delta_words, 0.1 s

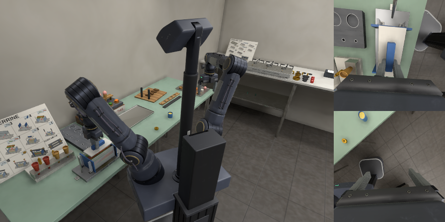R 285 573 1259, 0 100 0, 90 0 43, 110. L -375 755 888, 1 100 1, 82 0 -57, 19. Base. Camera 888, 2 50 86, 100 -3 0

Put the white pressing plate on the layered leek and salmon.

R right 0 L down 2 near 1 tipleft 2 close 18 B500500500
